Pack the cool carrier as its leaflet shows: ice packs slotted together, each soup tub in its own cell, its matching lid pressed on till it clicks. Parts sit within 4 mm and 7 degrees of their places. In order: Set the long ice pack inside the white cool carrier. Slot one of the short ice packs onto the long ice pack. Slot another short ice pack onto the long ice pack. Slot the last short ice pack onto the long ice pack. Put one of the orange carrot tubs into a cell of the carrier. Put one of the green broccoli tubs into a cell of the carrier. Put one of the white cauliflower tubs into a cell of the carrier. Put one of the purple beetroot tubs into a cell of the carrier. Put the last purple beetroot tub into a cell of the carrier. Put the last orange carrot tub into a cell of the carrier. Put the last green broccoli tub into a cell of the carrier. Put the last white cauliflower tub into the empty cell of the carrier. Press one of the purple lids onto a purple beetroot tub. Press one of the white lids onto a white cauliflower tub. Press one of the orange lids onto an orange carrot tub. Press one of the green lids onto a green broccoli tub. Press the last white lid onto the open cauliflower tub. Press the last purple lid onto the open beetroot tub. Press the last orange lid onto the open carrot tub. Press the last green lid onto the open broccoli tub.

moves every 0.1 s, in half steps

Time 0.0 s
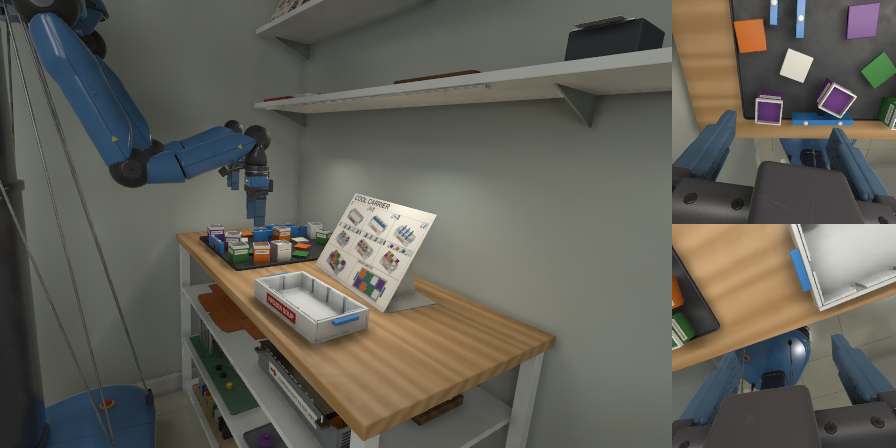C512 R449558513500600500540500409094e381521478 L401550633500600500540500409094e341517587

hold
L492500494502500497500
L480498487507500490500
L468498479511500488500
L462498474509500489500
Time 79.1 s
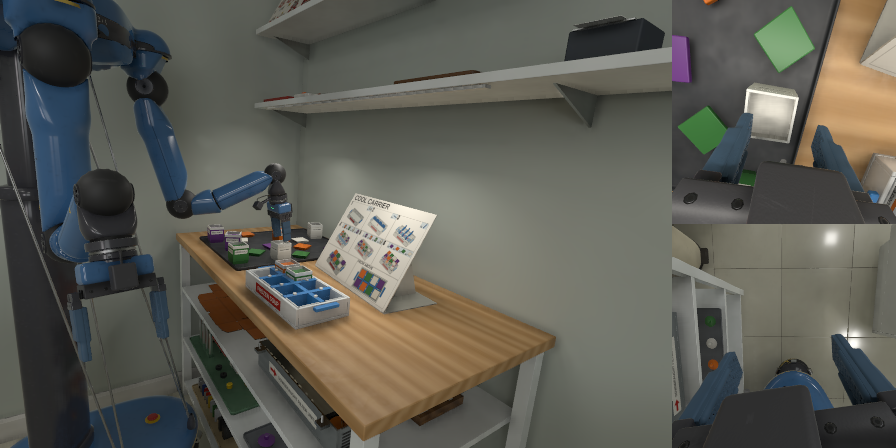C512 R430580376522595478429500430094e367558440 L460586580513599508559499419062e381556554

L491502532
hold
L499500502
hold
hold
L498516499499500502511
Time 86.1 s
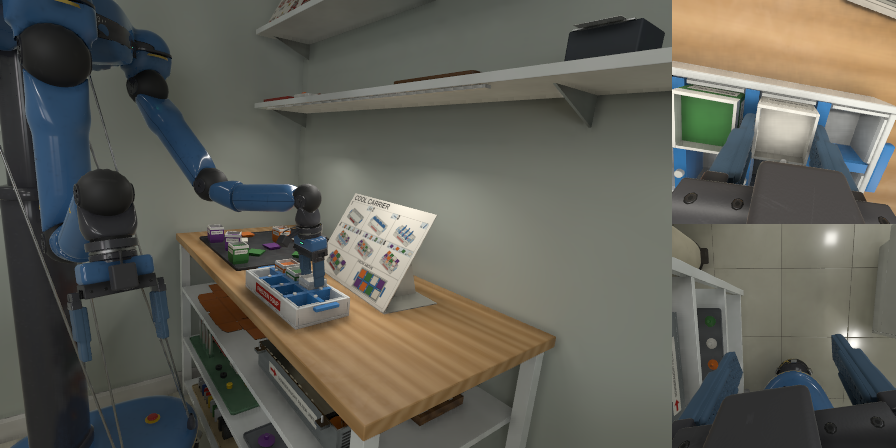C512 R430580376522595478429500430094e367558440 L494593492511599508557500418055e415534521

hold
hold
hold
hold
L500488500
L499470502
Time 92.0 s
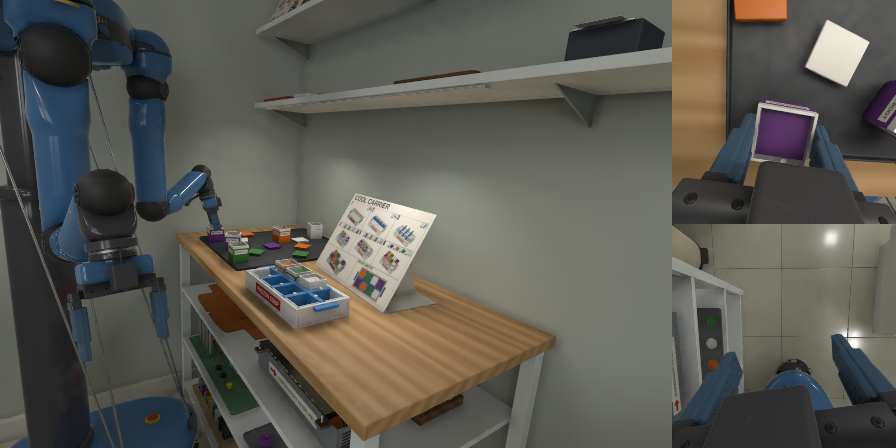C512 R430580376521595478429500430094e367558440 L385593632522597512547500412055e359558548

L500472500500502500490
L502448497504504498500
L507426493509510497500
L523420479512516496500
L548430457516520494500
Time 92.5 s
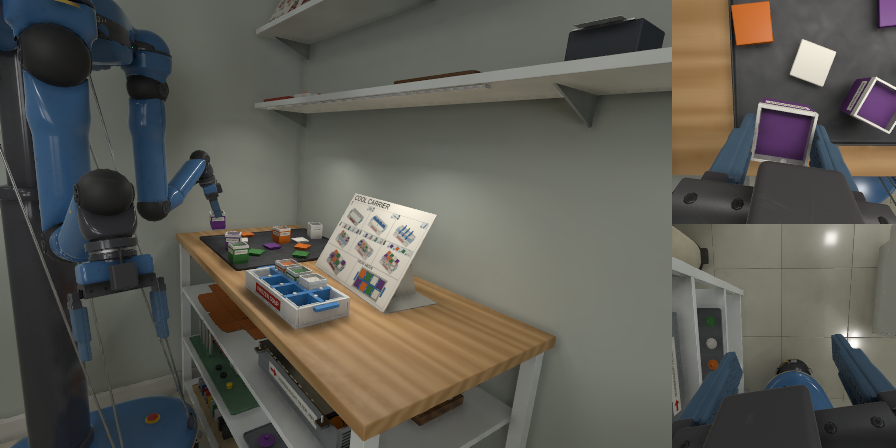C512 R430580376522595478429500430094e367558440 L388577629526595518539506408055e359558550

L565450438514520493500
L574472425509520494500
L578488420501522496500
L579498418497522498500
L576500418494522498500
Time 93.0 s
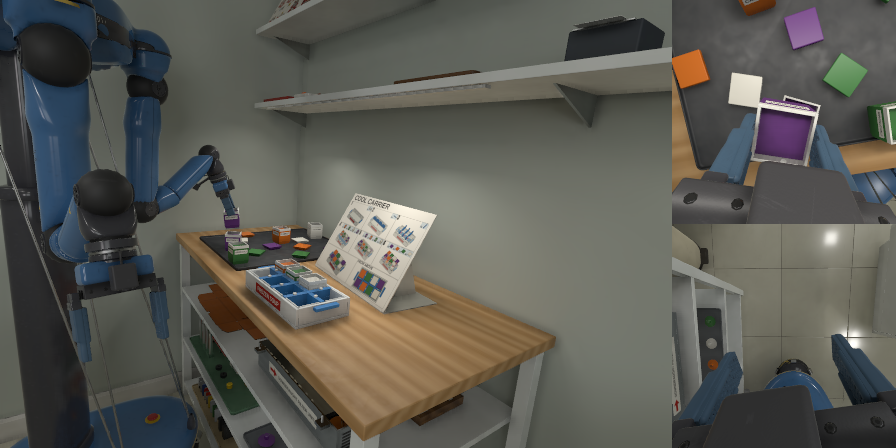C512 R430580376521595478429500430094e367558440 L409571607533593516520510403055e354558540

L576500418494524498500
L577502417494524501500
L577502417494524501500
L577502417496524499500
L577500417496524499500
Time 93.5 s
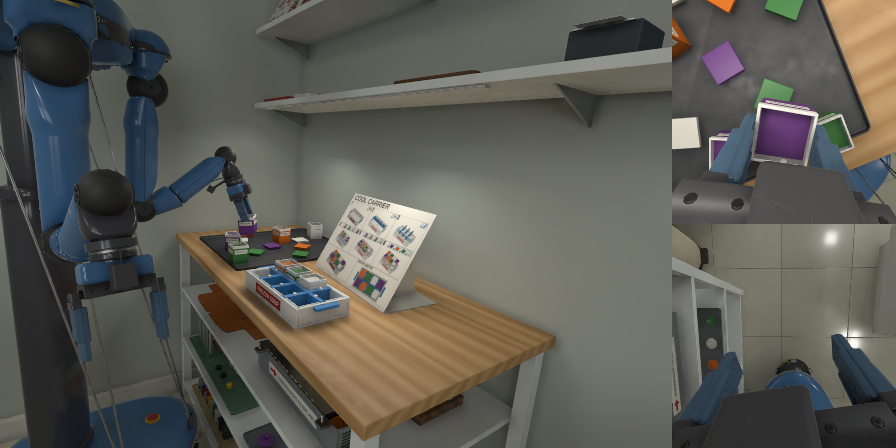C512 R430580376521595478429500430094e367558440 L430572584534594505498506400055e352558543

L577500417494524501500
L575502416496526502500
L575502416497526501500
L574500415497524501500
L572500413498524503500
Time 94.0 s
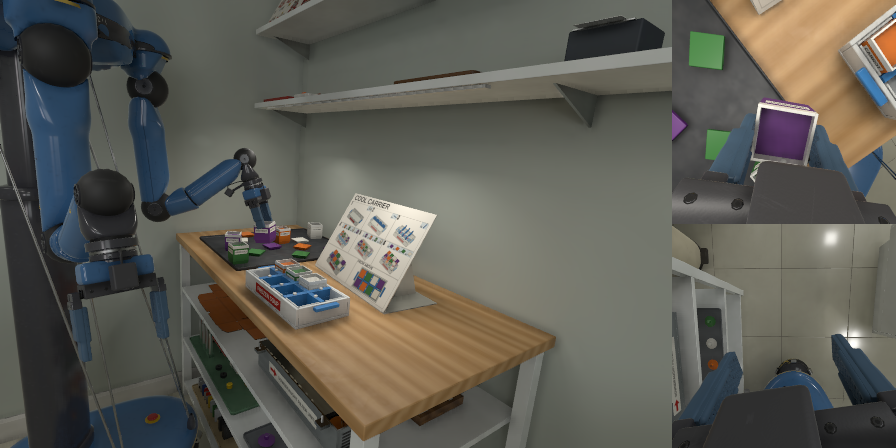C512 R430580376521595478429500430094e367558440 L450572561532595495475504403055e363558549

L570500412498526503500
L570500412498524503500
L568500413498524506500
L566500412500524507500
L567500410499524504500
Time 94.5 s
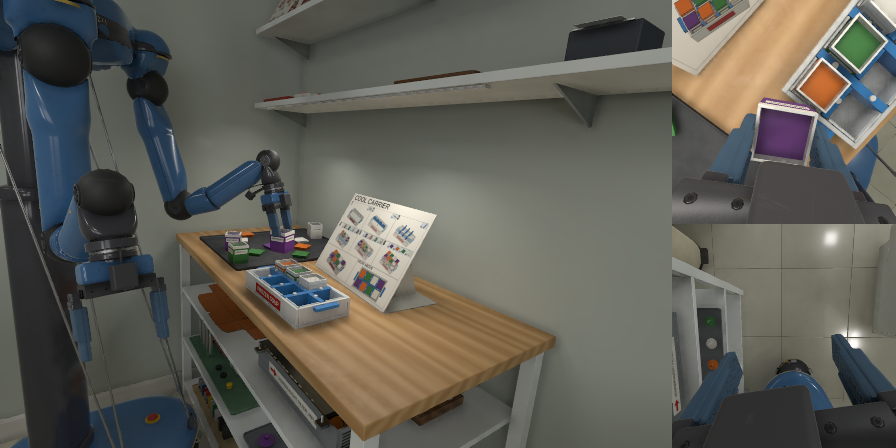C512 R430580376521595478429500430094e367558440 L468572536525596488453501412055e382555547

L565500409499524504500
L563500410501524503500
L561498408499522502500
L560498406498522499500
L559500405498522499500
